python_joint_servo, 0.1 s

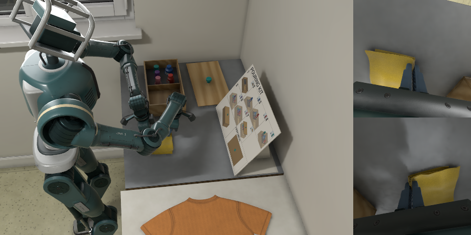R joints 58 -1 -79 59 -112 88 66, 438 48 24, -21 2 -98, -13 -99 1, 4. L joints 57 28 -96 112 43 -80 83, 354 56 24, 20 -3 -98, 12 99 0, 4. Torso joints 461. Base. Camera 207 -1177 1421, 15 68 -72, 98 -20 1
right.servo_j([1.016, -0.025, -1.380, 1.023, -1.959, 1.537, 1.147])
right.gripper.move(0.004)
left.servo_j([0.999, 0.487, -1.679, 1.953, 0.753, -1.399, 1.448])
left.gripper.move(0.004)
torso.move(0.461)
base.move(0.000, 0.000, 0.000)

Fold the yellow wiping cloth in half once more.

right.servo_j([1.013, -0.024, -1.381, 1.024, -1.961, 1.531, 1.147])
right.gripper.move(0.000)
left.servo_j([0.997, 0.489, -1.681, 1.953, 0.756, -1.398, 1.446])
left.gripper.move(0.006)
